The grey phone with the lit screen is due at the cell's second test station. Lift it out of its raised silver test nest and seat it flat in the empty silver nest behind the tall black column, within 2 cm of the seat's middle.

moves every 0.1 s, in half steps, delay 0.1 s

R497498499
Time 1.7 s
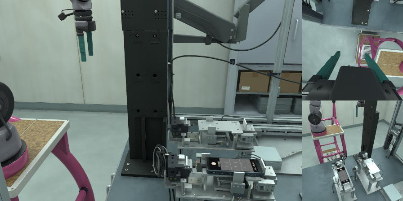C524 R436573528500600500489500401080e403468447

R495500482
R490504456499500498500
R488508427
R492512404501500497500
R507514394500500496500
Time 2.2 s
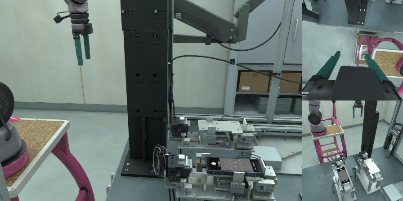C524 R434575514501600500490500401080e400464436

R521516394
R535520400498500496500
R549520404
R559520412498500496500
R568522419
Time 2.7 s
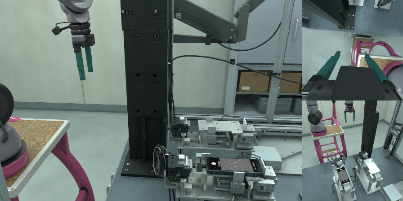C524 R446581488504600500490500401080e396462423

R575524424498500496500
R580522428500500496500
R582522433500500496500
R587522438498500496500
R592522442497500495500
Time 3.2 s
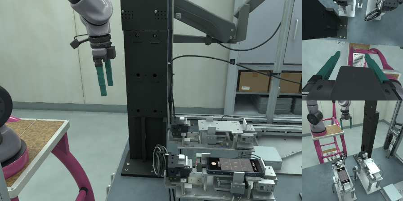C524 R468587469507600500490500401080e402463425

R591522445
R592522447500500496500
R593522448500500496500
R594522450500500496500e560520532
R595524452500502496500e565524529
